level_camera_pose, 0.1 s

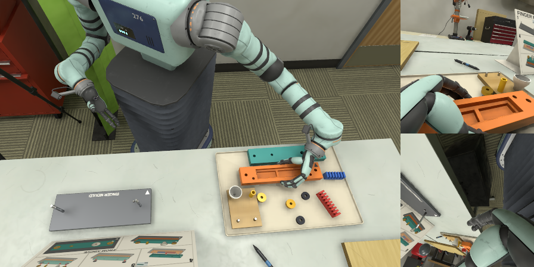R -288 659 431, 56 -24 -79, 42 91 1, 81, tips 13 -10 103, 18 89 104, 3 90 105. L 294 753 281, -80 60 -7, -9 0 100, 50, tips 11 -3 105, 17 -66 105, 3 -66 105. Base. Camera 792, 3 87 50, 100 -3 0
R428665358556476421542591501081t500500500i500500500m500500500 L574688320420560493491500600050t500500500i500500500m500500500 B500500500

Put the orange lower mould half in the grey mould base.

R428665358556475421541591501081 L574682320420560493491500600036t503471496i500517496m500510497
